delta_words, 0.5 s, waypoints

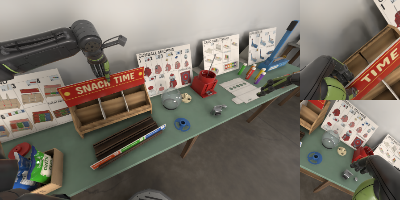R 374 246 219, -1 100 0, -31 0 95, 96, tips 15 -12 123, 21 106 124, 4 106 125, -13 107 122, -28 104 102. L -195 313 452, 5 100 -8, 35 -9 -93, 0, tips 15 -39 124, 22 -55 124, 5 -52 122, -12 -50 118, -26 -53 107. Base. Head 9 45. Camera 582, 0 71 70, 100 0 0

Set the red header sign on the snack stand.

R right 0 tipaway 0 L left 58 up 65 away 105 tipnear 3 cw 3 tipright 2t500487495i500503499m500505497r500500500l500499500
